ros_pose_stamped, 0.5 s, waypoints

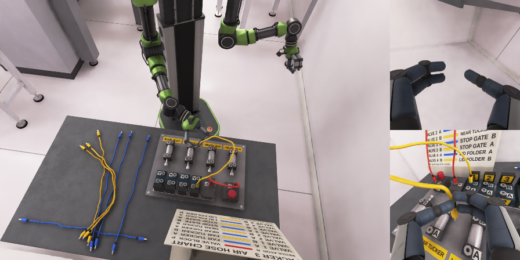R 583 -183 149, 94 -5 -33, -8 -99 -10, 0, tips 0 -9 126, 12 4 132, -12 9 130. L 384 479 200, 87 -17 -47, -44 21 -88, 31, tips 0 24 129, 12 -24 130, -12 -24 130. Base. Camera 989 -397 1073, -46 22 -86, 39 92 2
right_pose: {position: {x: 0.5833, y: -0.1833, z: 0.1489}, orientation: {x: -0.814, y: 0.062, z: -0.577, w: 0.017}}
right_gripper: {position: 0.0000}
right_thumb: {thumb_x: 0.0000, thumb_y: -0.0092, thumb_z: 0.1260}
right_index: {index_x: 0.0115, index_y: 0.0041, index_z: 0.1325}
right_middle: {middle_x: -0.0115, middle_y: 0.0091, middle_z: 0.1304}
left_pose: {position: {x: 0.3841, y: 0.4795, z: 0.1995}, orientation: {x: -0.504, y: 0.694, z: -0.375, w: 0.352}}
left_gripper: {position: 0.0307}
left_thumb: {thumb_x: 0.0000, thumb_y: 0.0242, thumb_z: 0.1294}
left_index: {index_x: 0.0115, index_y: -0.0235, index_z: 0.1302}
left_middle: {middle_x: -0.0115, middle_y: -0.0235, middle_z: 0.1302}
base: {forward: 0.0000, left: 0.0000, turn_left: 0.000}

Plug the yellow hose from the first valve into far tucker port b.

right_pose: {position: {x: 0.6374, y: -0.1328, z: 0.1457}, orientation: {x: -0.731, y: 0.001, z: -0.682, w: -0.007}}
right_thumb: {thumb_x: 0.0000, thumb_y: 0.0024, thumb_z: 0.1187}
right_index: {index_x: 0.0115, index_y: -0.0091, index_z: 0.1219}
right_middle: {middle_x: -0.0115, middle_y: -0.0023, middle_z: 0.1235}
left_pose: {position: {x: 0.3841, y: 0.4795, z: 0.1993}, orientation: {x: -0.504, y: 0.694, z: -0.375, w: 0.351}}
left_gripper: {position: 0.0311}
left_thumb: {thumb_x: 0.0000, thumb_y: 0.0244, thumb_z: 0.1295}
left_index: {index_x: 0.0115, index_y: -0.0238, index_z: 0.1303}
left_middle: {middle_x: -0.0115, middle_y: -0.0238, middle_z: 0.1303}
base: {forward: 0.0001, left: 0.0000, turn_left: 0.000}
